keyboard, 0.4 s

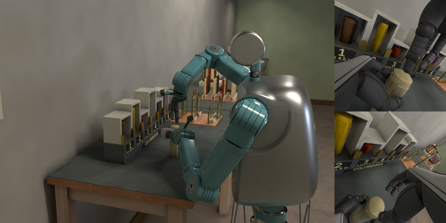R 42 439 1592, 0 100 -1, -9 1 100, 46, tips 10 15 124, 24 77 126, 5 77 126. L 37 514 1580, 30 38 88, 95 0 -32, 39, tips 15 -18 124, 21 -72 126, 4 -72 125. Base. Camera 612, 0 25 97, 100 -1 0

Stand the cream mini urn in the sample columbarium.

R> d18 r19 w37 k3 q15 j1 z10 thumb 3 1 0 index -2 0 0 middle -1 0 0 L> a6 r28 s18 x15 thumb 0 2 1 index -1 -1 1 middle 0 -2 1
